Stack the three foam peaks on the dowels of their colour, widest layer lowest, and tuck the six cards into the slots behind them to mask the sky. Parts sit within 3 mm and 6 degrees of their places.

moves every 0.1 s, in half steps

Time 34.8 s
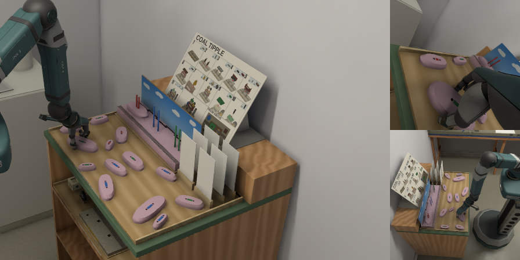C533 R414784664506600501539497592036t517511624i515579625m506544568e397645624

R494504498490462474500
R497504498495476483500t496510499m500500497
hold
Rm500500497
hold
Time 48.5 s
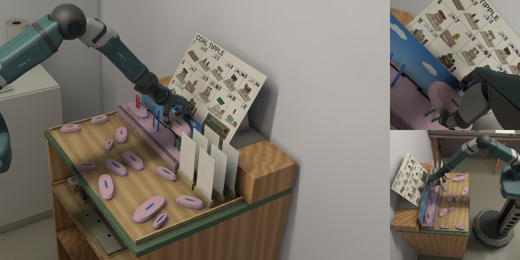C533 R503750655511599505581488557035t515511624i515577625m506545563e423639597

R499516502493490492500
R498516503489482489500
R498512503491486493500
R499508502
Rt497519498i502482497
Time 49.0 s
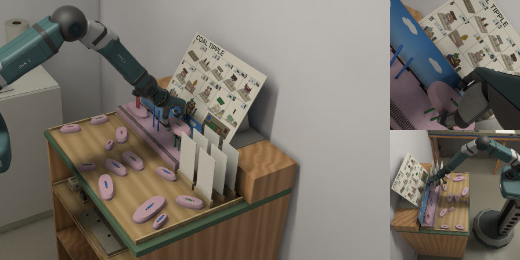C533 R503752655516599500575487565035t518511624i515577625m506545563e424641598

hold
R499508502
R500526500502502501500
R500544500503504502500
R500556500503506505500t496519498i503482497
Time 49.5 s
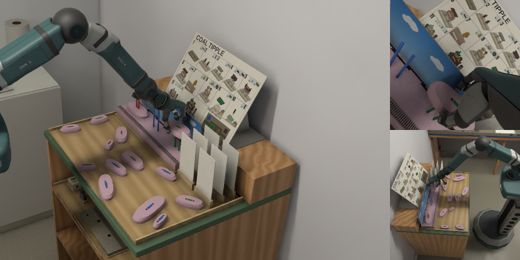C533 R503756655515599501576487564035t517511624i514577625m506545563e425643599

R500558500503506505500
R500556500505506504500
R500556500505506504500
R500554500505506504500
R500548500503504502500
